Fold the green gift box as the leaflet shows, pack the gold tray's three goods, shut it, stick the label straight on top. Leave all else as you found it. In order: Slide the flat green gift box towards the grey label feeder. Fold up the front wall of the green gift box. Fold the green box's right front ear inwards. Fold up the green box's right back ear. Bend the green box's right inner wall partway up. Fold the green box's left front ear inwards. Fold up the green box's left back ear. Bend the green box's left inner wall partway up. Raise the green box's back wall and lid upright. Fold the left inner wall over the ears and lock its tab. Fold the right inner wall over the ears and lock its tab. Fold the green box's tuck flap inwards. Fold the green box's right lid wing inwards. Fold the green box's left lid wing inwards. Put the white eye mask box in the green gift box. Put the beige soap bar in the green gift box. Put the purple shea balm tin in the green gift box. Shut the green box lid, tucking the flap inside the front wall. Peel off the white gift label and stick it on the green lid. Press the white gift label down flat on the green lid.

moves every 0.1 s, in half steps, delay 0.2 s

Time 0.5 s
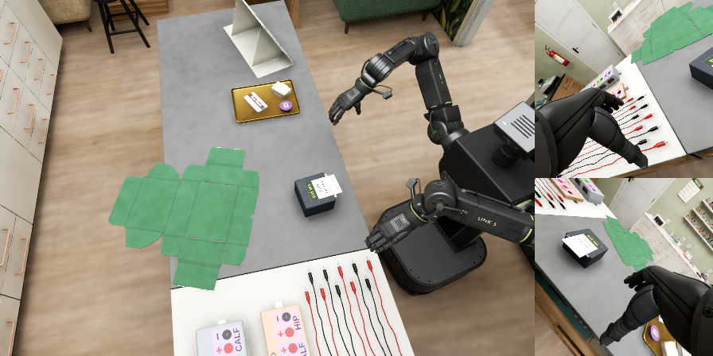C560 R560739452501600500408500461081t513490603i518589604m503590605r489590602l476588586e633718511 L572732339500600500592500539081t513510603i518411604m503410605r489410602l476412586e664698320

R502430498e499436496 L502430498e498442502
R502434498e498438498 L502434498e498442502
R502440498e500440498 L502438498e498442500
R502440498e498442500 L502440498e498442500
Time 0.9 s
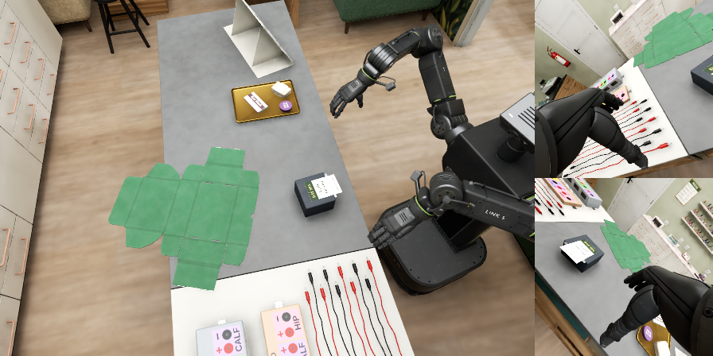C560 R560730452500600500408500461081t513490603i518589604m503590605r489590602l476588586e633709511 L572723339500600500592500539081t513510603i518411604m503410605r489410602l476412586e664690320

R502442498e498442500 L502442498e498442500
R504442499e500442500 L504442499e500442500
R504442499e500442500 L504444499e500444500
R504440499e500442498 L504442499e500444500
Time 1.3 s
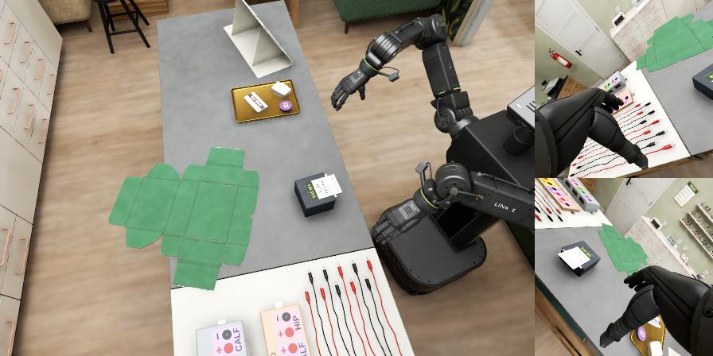C560 R560720452500600500408500461081t513490603i518589604m503590605r489590602l476588586e633700511 L572713339500600500592500539081t513510603i518411604m503410605r489410602l476412586e664680320

R502442500e498444500 L502444498e498444500
R502440500e498442500 L502440498e498444500
R502442498e498442500 L502442500e498444500
R502444498e500444500 L502444500e498444500
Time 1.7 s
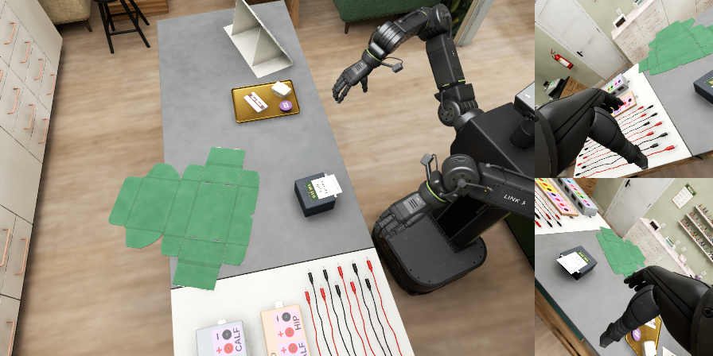C560 R560711452500600500408500461081t513490603i518589604m503590605r489590602l476588586e633691511 L572704339500600500592500539081t513510603i518411604m503410605r489410602l476412586e664671320

R504454499e500448502 L504454499e500444498
R504468499e499462504 L504468499e500458498
hold
hold
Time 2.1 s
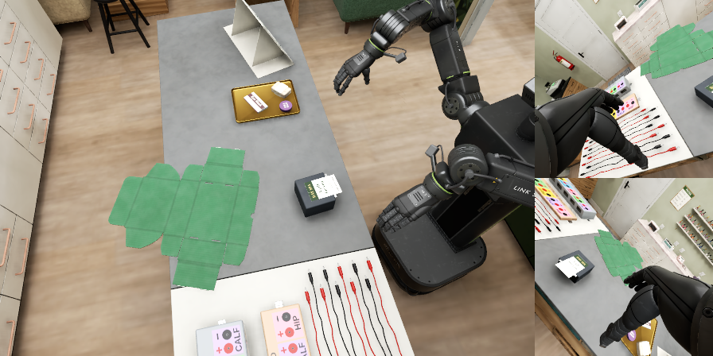C560 R560703452500600500408500461081t513490603i518589604m503590605r489590602l476588586e633682511 L572696339500600500592500539081t513510603i518411604m503410605r489410602l476412586e664662320

hold
L502498498
hold
hold
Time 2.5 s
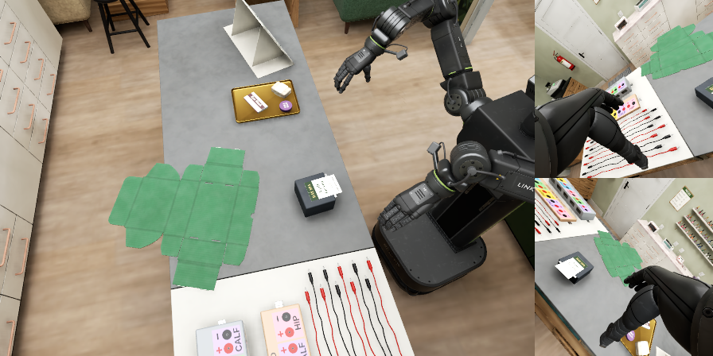C560 R560701452501600500408500461081t513490603i518589604m503590605r489590602l476588586e633680512 L572694339500600500592500539081t513510603i518411604m503410605r489410602l476412586e664659320

R502498500
R501502506498502500500
R499510518496506499500
R495520532492510501500e507530521
R493534545488512500500e510546530
R490548551482514497500e509562536
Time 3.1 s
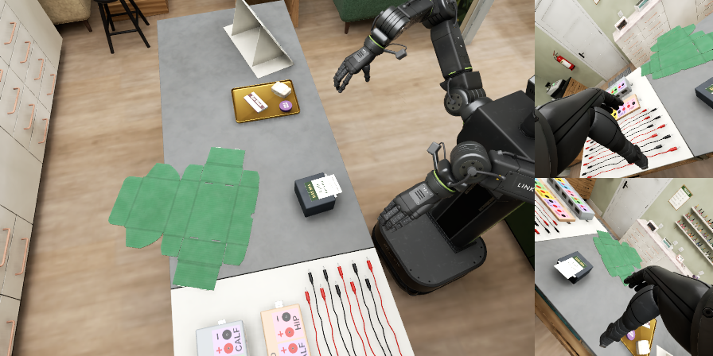C560 R560702453501600499407500462081t513490603i518589604m503590605r489590602l476588586e633681512 L572694339500600500592500539081t513510603i518411604m503410605r489410602l476412586e664659320

R487564549481514495500e502580539
R484580536477512494500e489594535
R482594511477508492500e479606531
R481602481477500492500e464610521
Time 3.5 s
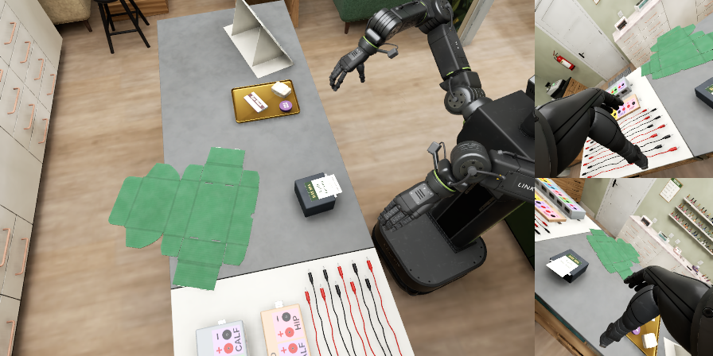C560 R558710461502599489405498469081t513490603i518589604m503590605r489590602l476588586e634690518 L572694339500600500592500539081t513510603i518411604m503410605r489410602l476412586e664659320

R482602445481492493500e443610505
R486596407484484496500e425602491
R491584375490478499500
R498568352495472503500e401568457 Le498500502
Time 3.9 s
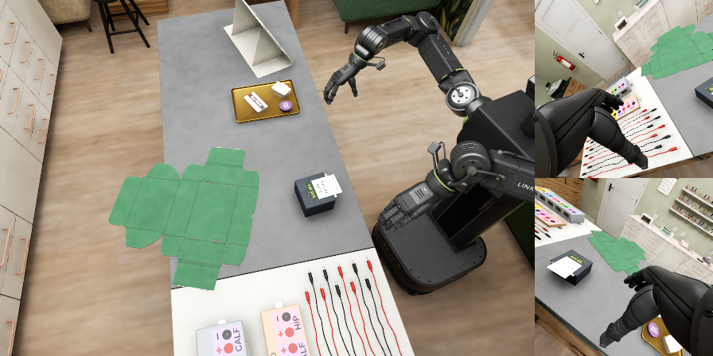C560 R555726458506597476405498470081t513490603i518589604m503590605r489590602l476588586e630707522 L572694339500600500592500539081t513510603i518411604m503410605r489410602l476412586e664659320

R510552342501466506500e399544446
R518534341508464513500e400514436 Le498494500
R527524346514464516500e405490433 Le498498500
R531516365517466519500e419474433
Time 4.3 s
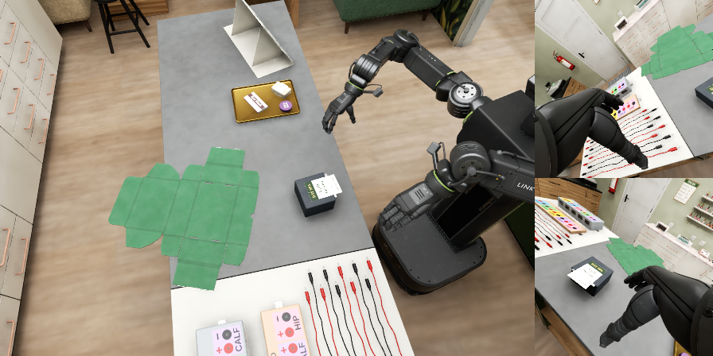C560 R554737436509596474410496456081t513490603i518589604m503590605r489590602l476588586e615719517 L572694339500600500592500539081t513510603i518411604m503410605r489410602l476412586e664659320

R531510387519470521500e433458435
R530506409521474521500e448452446
R526502433519480521500e461454452
R521500453516486517500e473460464
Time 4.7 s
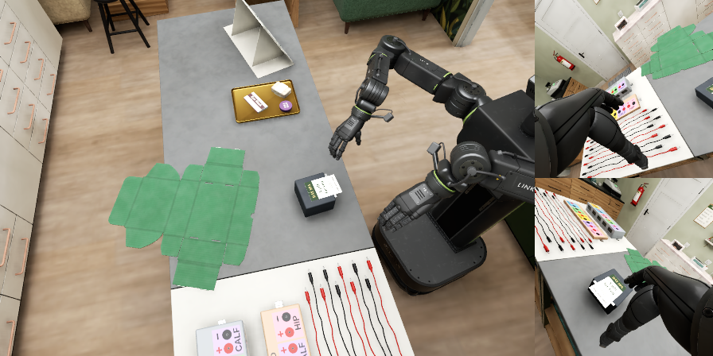C560 R558740415503599485420493440081t513490603i518589604m503590605r489590602l476588586e602717506 L572694339500600500592500539081t513510603i518411604m503410605r489410602l476412586e664659319

R515500468510490512500e482470473
R509500481507494507500
hold
hold
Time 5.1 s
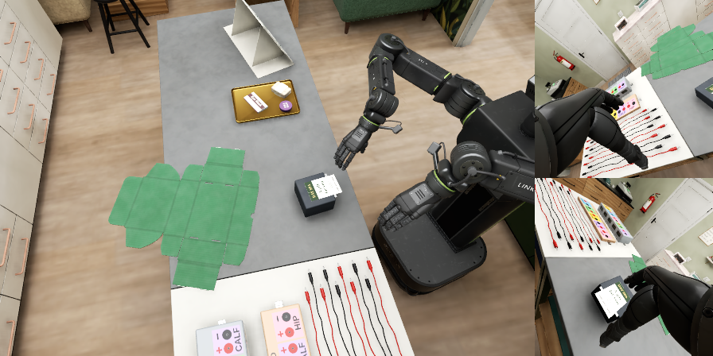C560 R561740407495600493426492433081t513490603i518589604m503590605r489590602l476588586e596710500 L572694339500600500592500539081t513510603i518411604m503410605r489410602l476412586e664659320

hold
hold
hold
R504498499
R504496499
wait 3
L523534483500508502500
